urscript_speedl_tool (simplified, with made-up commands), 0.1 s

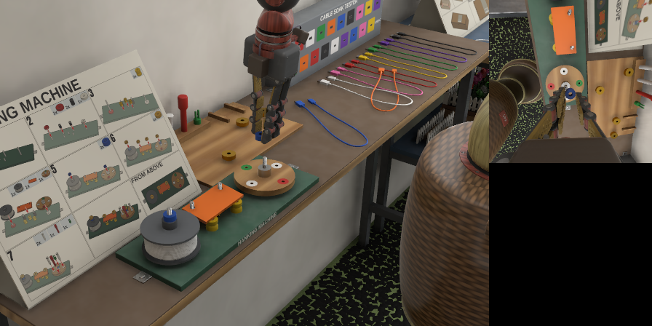R 36 627 1205, -7 99 9, -77 -11 63, 21. Base. Camera 761, 0 51 86, 100 0 0

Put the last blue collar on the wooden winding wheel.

speedl(in_tool([0.008, -0.016, 0.042, 0.00, 0.00, 0.00]), a=5)
rq_move(254)
set_base([0.000, 0.000, 0.00])
